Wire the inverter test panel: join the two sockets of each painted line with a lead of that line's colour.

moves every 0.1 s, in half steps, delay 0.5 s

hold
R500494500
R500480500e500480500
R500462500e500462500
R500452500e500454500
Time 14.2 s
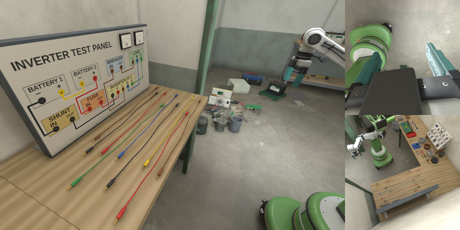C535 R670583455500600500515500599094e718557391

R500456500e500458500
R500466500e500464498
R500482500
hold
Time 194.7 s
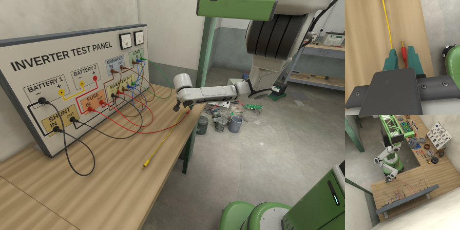C535 R530621442525582551590500456024e600572411

R500536498
R500528498500500498500
R500518500
R500512500
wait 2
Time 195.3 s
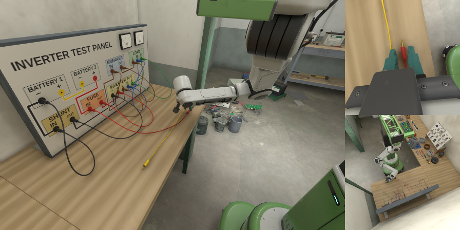C535 R530625442525582552590500456024e600574410

R500500500500500500482
hold
hold
hold
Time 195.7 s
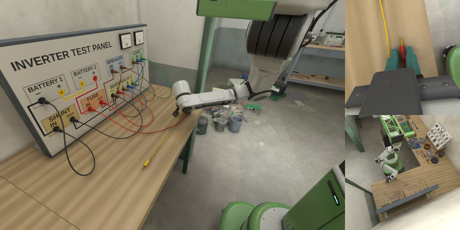C535 R530629441525582551590499456018e599574410

hold
hold
R500484500e503492508
R498468500500498500500
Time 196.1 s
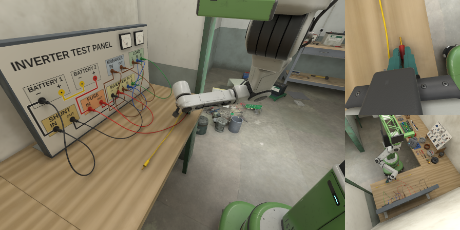C535 R530629441525582551590499456010e599574410

R490460501500488500500
R476460502500476500500
R458452502500466500500
R442442499500464500500e479468540
R429438494500464500500e466470545
R423438489500462502500e460472544
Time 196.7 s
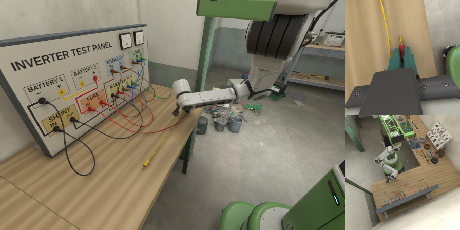C535 R529625441524582552591500458010e600572412

R420438485500462502500e455474540
R420438483500462500500e451474538
R420440479502464500500e447472537
R420444475502464500500e445472535
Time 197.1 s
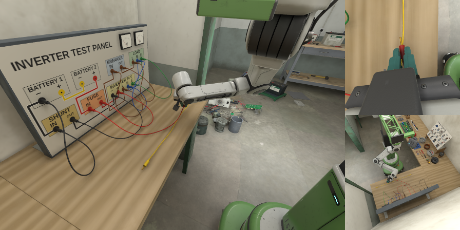C535 R519614441512582556598499480010e595566420

R419446471500462500500e442472531
R419446471500462500500e442472529
R417448469500462502500e440468527
R415450467498464502500e438468523
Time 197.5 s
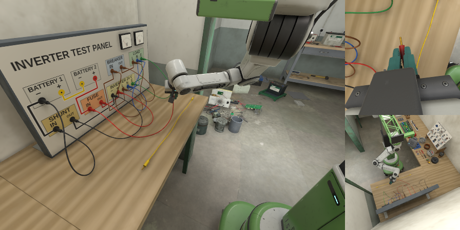C535 R503601438496582557600500508010e585560428

R415452465500464500500e436466522
R413456463500462500500e435466518
R411460463500462500500e435466514
R409460466500462502500e435466510
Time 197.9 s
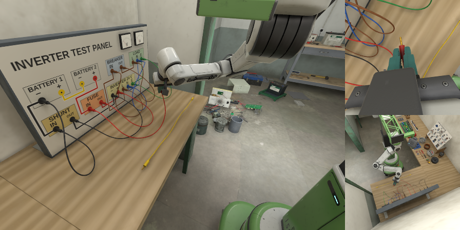C535 R485590432480582554594499535010e572554434

R405464464500462502500e434466508
R403468466500464500500e432466504
R399472466500464500500e430468498
R399478470498464500500e435470495
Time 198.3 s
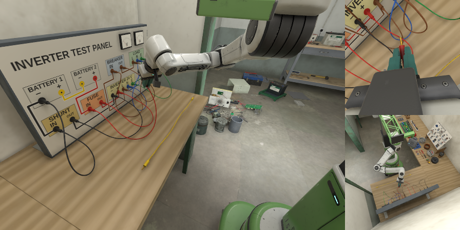C535 R467580424467582547581499559010e558547438

R412486479498468502500e447478492
R431496488500474502500e463486493
R453504494500482502500
R472506500500490500500
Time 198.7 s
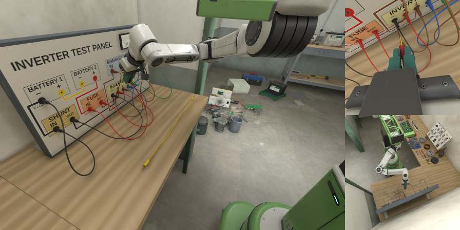C535 R446573417455582536562499578010e543540439

R488504503500496500500
hold
hold
hold
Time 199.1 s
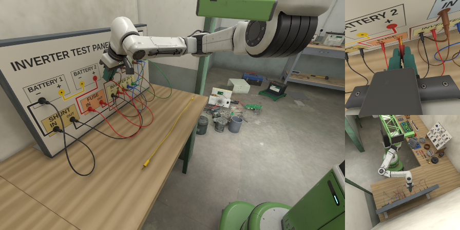C535 R429571413448582525544500590010e534536438

R494500503
R488502503500498498500
R482502506
R483500508
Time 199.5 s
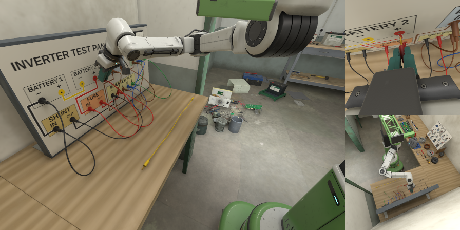C535 R426572413447582524541500591010e533536437

R483498508
R483498508
R483498508500500502500
R485498507500500504500
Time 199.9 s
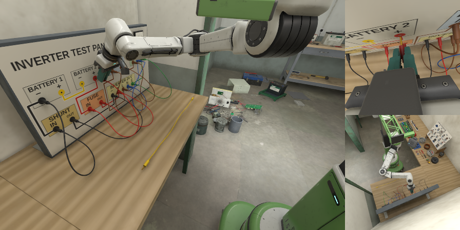C535 R424572414448582523540500592010e531536437

R483498508503500506500
R481498510
R485498507503500506500
hold
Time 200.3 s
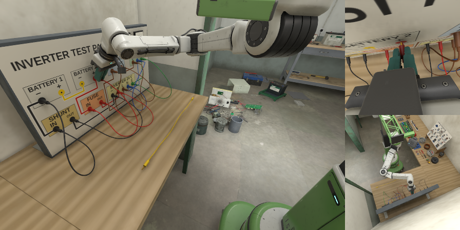C535 R421572415449583523540500592010e529535436

hold
R494498504500500504500e502496502
R498498502500500502514
R500500502
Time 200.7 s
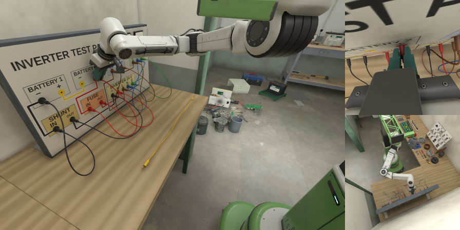C535 R420572416448582523540500592010e528535436

hold
hold
R500500498500500500500
hold
R502496498
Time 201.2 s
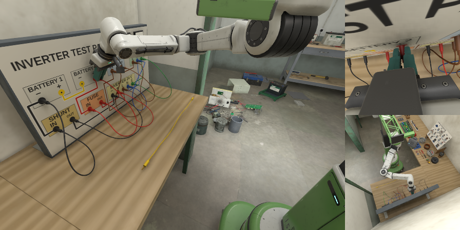C535 R420572416449583523540500592010e528534436

R512482497
R524466494500502500500
R546456496500512500500
R567454506500522500500e536484517
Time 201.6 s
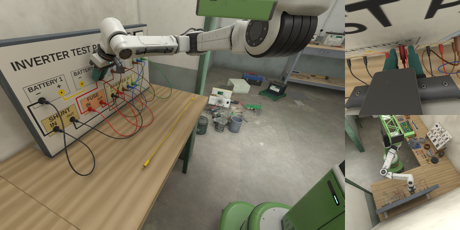C535 R420572416448582523540500592024e528535436

R585470527500528500500e554492519
R596492542500532500500e568504518
R601512552500534500500e577518513
R599524554500534500500e579522509
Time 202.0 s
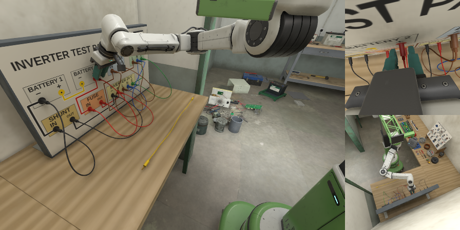C535 R423567415448582523541500591024e531533437

R595534556500534500500
R593540558500534498500
R591544556500534498500
R589546557500534500500e573532488
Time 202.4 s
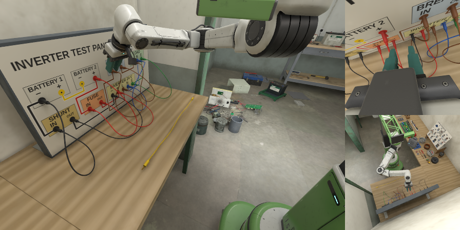C535 R442563421454582534559500580024e545533441

R587550557500536500500e573528486
R587550555500536500500e569530482
R585552555500536498500e566532478
R587552555500536498500e564530476
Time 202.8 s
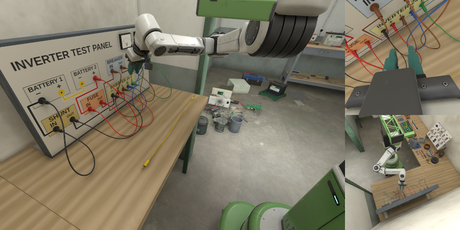C535 R462570433464582544577500564024e561541441

R585552555500534500500e562528473
R585554553502534500500e560528471
R585552553502534500500e554524469
R585554553500534500500e550522470
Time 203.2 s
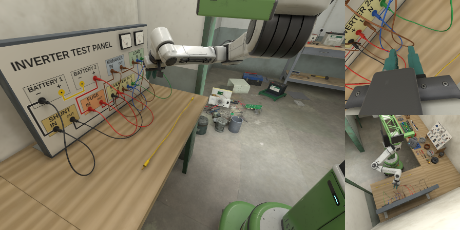C535 R480581445476582552591501542024e577547437

R585552555500534500500e548520470
R585554553500534500500e541522468
R585552553500534498500e537522469
R585554551500532500500e532518471
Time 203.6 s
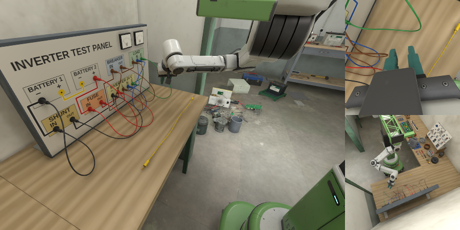C535 R498592456490582557598500517024e590553431

R583554551500532500500e528516474
R582552549500532500500e522516476
R570546542500526500500e514514481
R555538531500520500500e509512485
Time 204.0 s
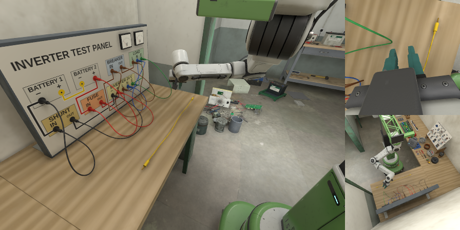C535 R516604468504582557600500492024e599558424

R536528521502514500500
R521520512502510500500
R508510505500506500500
R502502502
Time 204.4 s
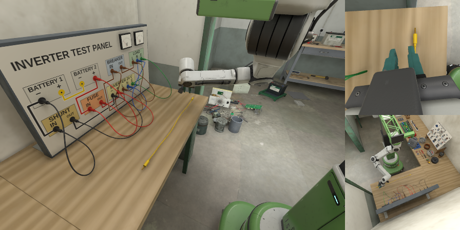C535 R534615478517582554595500469024e604561419

hold
hold
R500518498500500500494
R498534498
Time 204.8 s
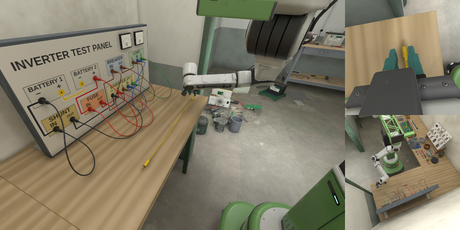C535 R541621483523582553592500460024e604563417

R498536498500500498500
R500528498
R500520500e498502500
R500512500
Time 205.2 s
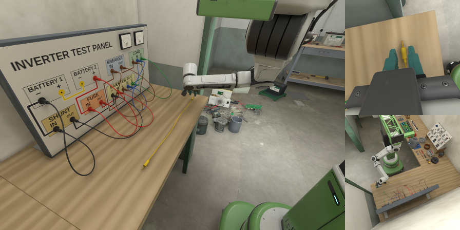C535 R541622483523582552592500460024e604563417

hold
hold
hold
R500500500500500500482
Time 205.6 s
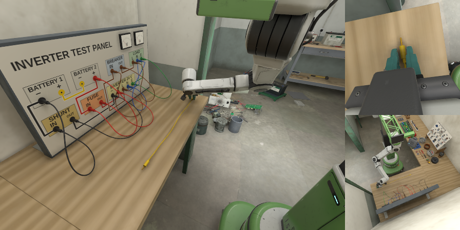C535 R540629482524582552592499460018e602566416

hold
hold
hold
hold
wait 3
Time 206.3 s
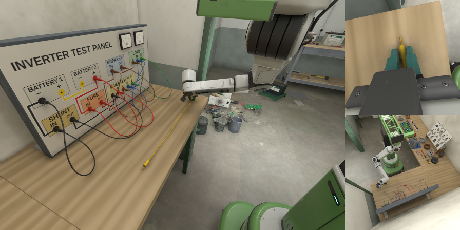C535 R540629482524582552592499460017e602566416

R500484500
R498466496500498500500
R476452482500490500500
R453444466500480500500e503480514
R436442453500474500500e496480518
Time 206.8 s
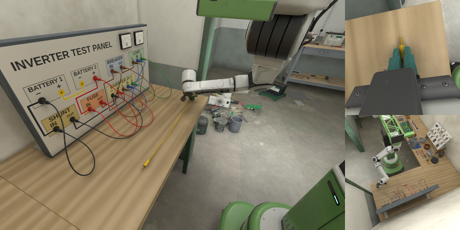C535 R540629482524582552592500460011e602566416

R427440446500472500500e488482521
R423442442500472500500e480486524
R423442442500472500500e474484526
R425444442500470500500e470484527
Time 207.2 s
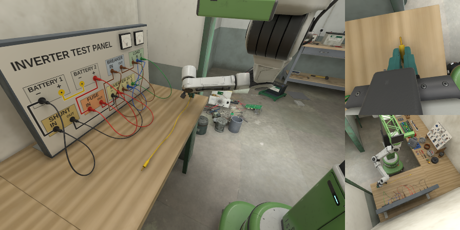C535 R535620479519582554594500467011e603563418

R425444440500470500500e464484527
R424444438500470500500e460486527
R424444438500468500500e454484528
R422446436500468500500e448484529
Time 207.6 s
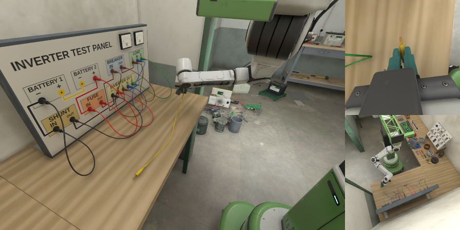C535 R520608467508582557599500487011e599560423

R422446436500468500500e442482529
R422450436500468500500e438482527
R422450434498468500500e434480526
R420452435498468500500e428482522
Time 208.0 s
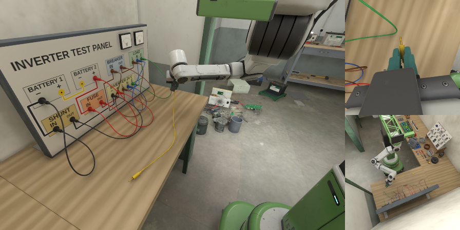C535 R504596454495582558600500510011e591556429

R420454435500466500500e425478520
R418458433500466502500e423478517
R418460431500466502500e421476513
R416464433500468500500e414476507
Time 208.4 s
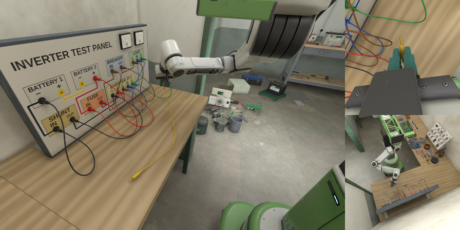C535 R487585440481582555595500533011e577552435

R414466433500468500500e414476503
R412472433500468500500e413476497
R410474435500468502500e417476493
R408480436498468502500e419478487
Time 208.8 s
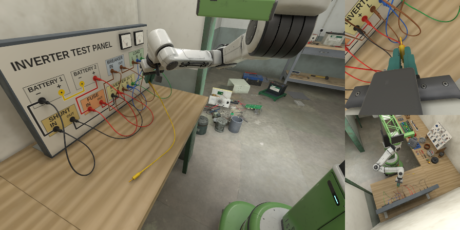C535 R470576426468582548584500555011e561548438

R406486438500470500500e420480485
R405492442500470500500e424482480
R405500448500470502500e432484478
R417508463500474502500
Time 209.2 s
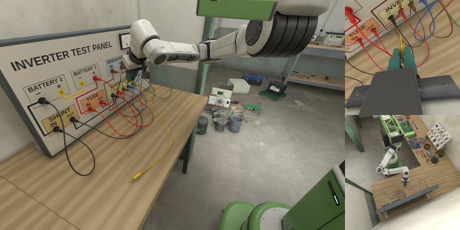C535 R451570412458582540569500573011e542542438

R432514478500480500500
R453516492500486500500
R472514500500492502500
R488510505498496502500
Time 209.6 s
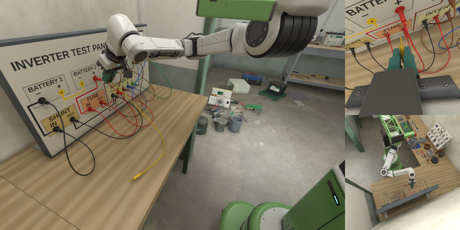C535 R431568399451582530551500586011e525538434

hold
R502500502500500500500
hold
R500498500
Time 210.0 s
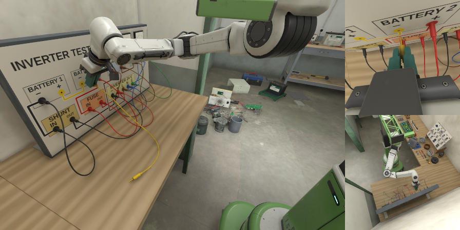C535 R420571397448582524541500591011e519538431

R494500503500500498500
R486502505
R483502508
R483500508
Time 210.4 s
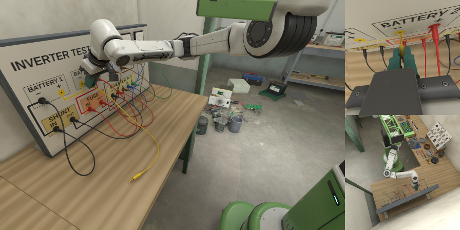C535 R419572397447582523540500591011e520539431

R483498510
R483498508e492490499
R483498508500500502500
R485498507502500504500
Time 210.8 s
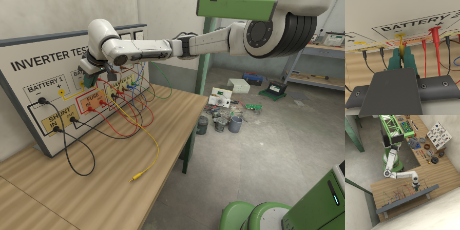C535 R417572398448582523540500591011e518538430

R483498510503500506500
R481498510
R485498507503500506500
hold
